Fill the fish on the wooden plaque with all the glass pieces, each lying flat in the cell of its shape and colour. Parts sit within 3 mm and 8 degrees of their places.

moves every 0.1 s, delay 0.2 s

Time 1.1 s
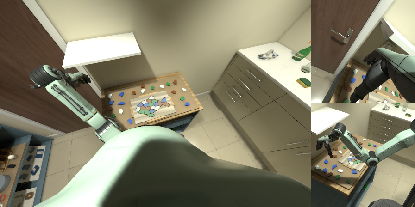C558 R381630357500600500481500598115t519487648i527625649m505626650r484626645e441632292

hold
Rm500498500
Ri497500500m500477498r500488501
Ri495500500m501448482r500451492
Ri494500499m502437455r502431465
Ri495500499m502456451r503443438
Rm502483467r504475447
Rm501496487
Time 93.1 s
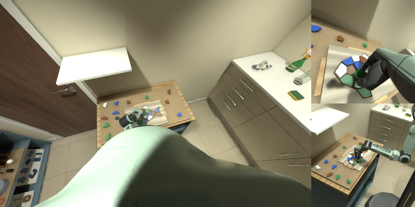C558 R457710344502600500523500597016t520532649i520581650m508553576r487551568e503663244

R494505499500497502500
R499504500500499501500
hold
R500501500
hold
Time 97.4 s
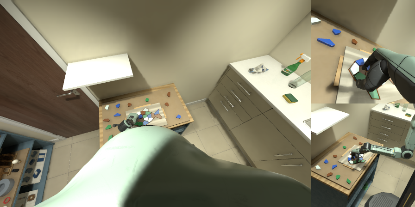C558 R447724341502600500514500599024t519526649i520586650m508552583r487549573e503663244

R445500493499494495500m500500503
R444500493499494495500m500501502
R445500493499494496500
R445500493499494496500
R446501493500494496500
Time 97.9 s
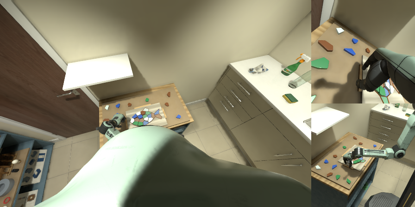C558 R419722337512599500504500600024t519526649i519586650m508552589r487548579e488662256

R448502494500494496500
R455505494499495496500
R466506496500497497500
R480507497500498499500
R491507498
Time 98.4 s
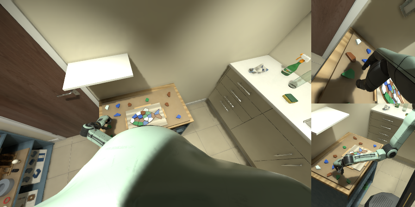C558 R391724333521598501494500600024t519526649i519586650m508553589r487548579e462654266

R498506500
R500504501
hold
R500501500
hold
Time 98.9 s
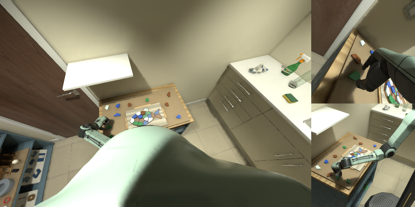C558 R388727332521598501493500600024t519526649i519586650m508553589r487548579e459653266

hold
R500508500t500499500i500501500
R499515500500499500500t500496500i500504500
R499516500
R499512500t500497500
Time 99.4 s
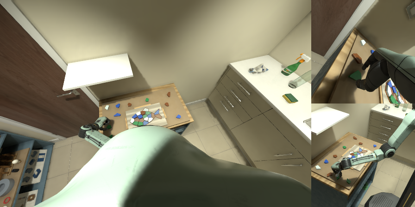C558 R388730332521598501492500600025t519526649i519587650m508553589r487548579e459653267

R499508500
R500504500
R500502500
hold
hold
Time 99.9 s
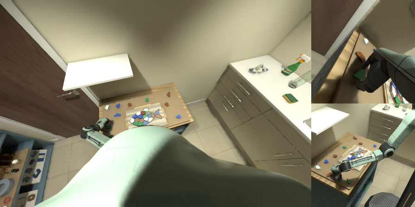C558 R388735332521598501492500600030t519522649i519590650m508553589r487548579e457651267

hold
Rt500504500i500495500
R500501499t500506500i500494500
Ri500494500
R500500500t500504500i501493500
Rt500504500i500496500
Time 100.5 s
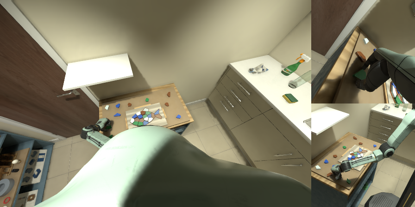C558 R388735332521598501492500600024t519527649i520585650m508553589r487548579e457651267

Rt500503500i500496499
Rt501507499i501493498m500500497r500501497
Rt501507498i501492498m500499496r500500496
R500495500t501509498i501491498m500500496
R501489500m500500496r500500497
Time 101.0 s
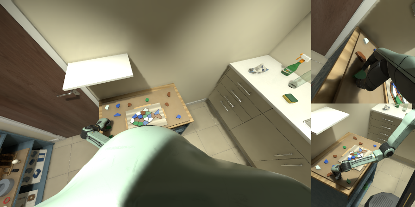C558 R388735332521598501492500600021t519528649i520582650m508553587r487549577e457651267

R503483501500498500500m500500496r500500497
R507479502500495500500m500500496r500500497
R515480505500489500500m500500496r500501497
R523483508500482500500m500500496r500501497
R528487510500478500500
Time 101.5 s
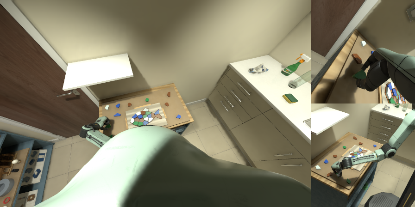C558 R390727333520598503486500599020t520528649i520582650m509553581r487548572e462654266

R530492510500477500500m500501497r500501497
R531497510500476500500
R529499510500477500500
R527500510500479500500r500502499
R526500510500480500500
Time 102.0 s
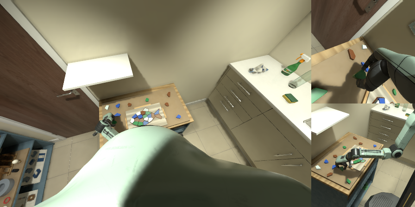C558 R406722340517598511443501582021t520528649i520582650m509554576r487550568e486661259

R525500509501480500500
R525500509501481500500
R525500508500481500500
R524500509500481500500
R524501509500481499500
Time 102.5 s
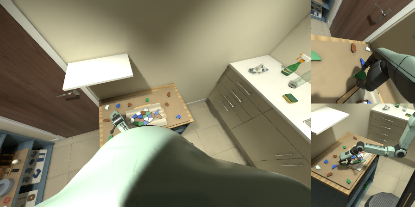C558 R419722345512598517419500559021t520528649i520582650m509554576r487552567e493663255

R524500509500481499500
R526500510500480500500
R528500510500478500500
R529500511500477499500
R531500512500476499500
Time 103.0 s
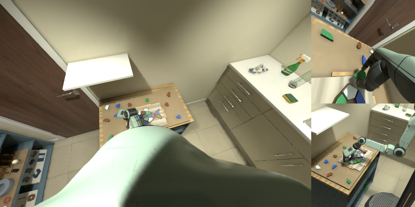C558 R432722350505598520403500525021t520528649i520582650m509554576r487552567e496663257

R534500513500473499500
R536500514499472500500
R539500516499469499500
R542500517499467499500
R543500517499466499500
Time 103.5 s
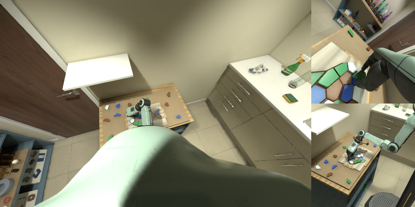C558 R452722358492598520405499469021t520528649i520582650m509554576r487552567e496659277

R541500516500468498500
R539500516500469498500
R536501514499472498500
R531502513499475498500
R523504509500481498500
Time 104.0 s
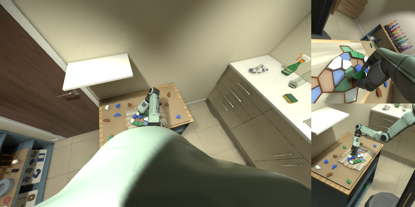C558 R473723367482597513439499421021t520528649i520582650m509554576r487552567e500646304

R513504505500489498500
R505504501
R501502501500499498500
R500502500
hold
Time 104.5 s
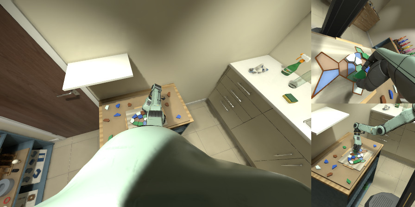C558 R480725370481598509454500411021t520528649i520582650m509554576r487552567e501639313

hold
hold
hold
R500507499
R500513499499501499500
R500512500
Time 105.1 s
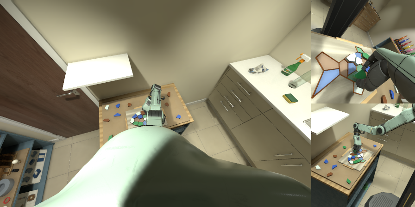C558 R480725370482598510455500411021t520528649i520582650m509554576r487552567e500639314

R500509501500501499500
R500507500
R500503500
hold
hold
